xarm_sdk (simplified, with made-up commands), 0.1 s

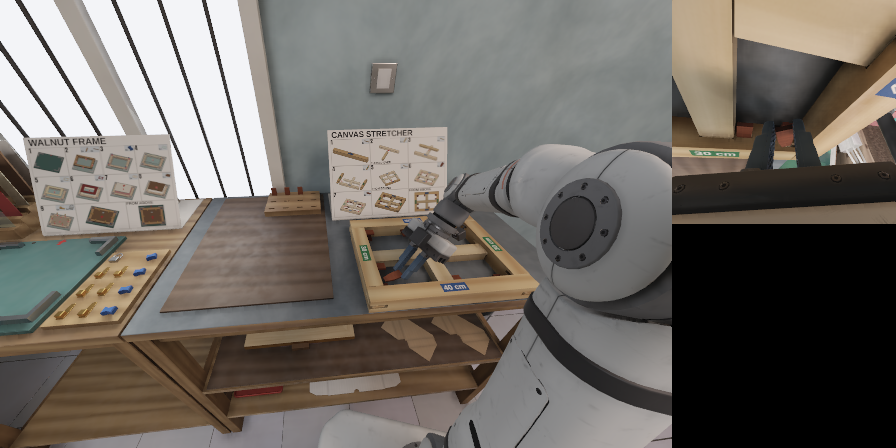R 404 72 41, -34 47 -82, -81 -59 0, 19. Base. Camera 9 166 461, 79 15 -60, 18 -98 0
arm.set_servo_cartesian([404.4, 72.0, 41.3, -179.8, 35.2, -54.0])
arm.set_gripper_position(148)
base.move(0.0, 0.0, 0.0)

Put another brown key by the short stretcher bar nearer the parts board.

arm.set_servo_cartesian([402.3, 73.8, 39.6, -179.9, 35.0, -52.8])
arm.set_gripper_position(140)
base.move(0.1, 0.0, 0.0)
